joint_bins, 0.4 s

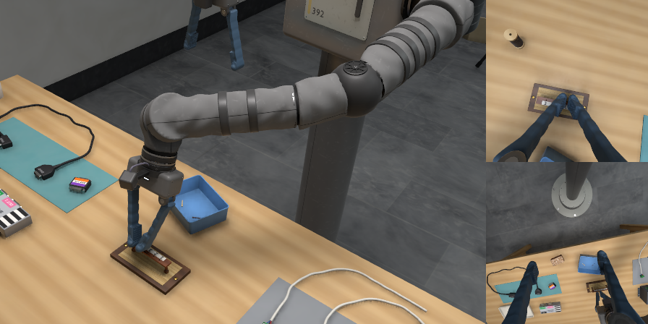R joints 93 36 -72 121 -126 133 -145, 400 -115 288, 0 0 -100, -5 100 0, 124. L joints 79 4 -91 49 -139 82 -145, 742 33 61, 36 5 -93, 14 -99 0, 4. Camera 1160 620 798, -61 -51 -60, -67 74 6

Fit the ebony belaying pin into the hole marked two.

128 128 128 128 128 128 128 255 127 128 128 127 128 127 128 14
